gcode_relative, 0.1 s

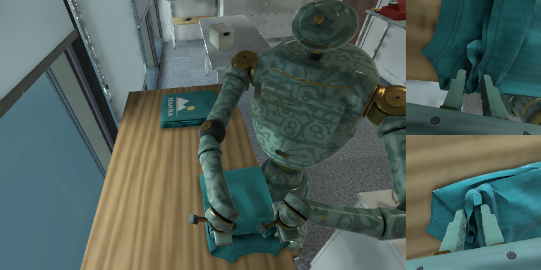R 549 -40 845, -13 -12 -98, -71 -68 18, 23. L 421 108 842, -15 -14 -98, -71 -67 20, 23. Base. Camera 838 147 1617, -57 -47 -68, -60 80 -4

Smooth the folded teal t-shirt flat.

T1 G91 G1 X-2.2 Y-1.6 Z6.1 A1.1 B-0.8 C0.1 S23.0
T2 G91 G1 X-0.7 Y-1.3 Z6.5 A1.2 B-1.1 C0.1 S22.9
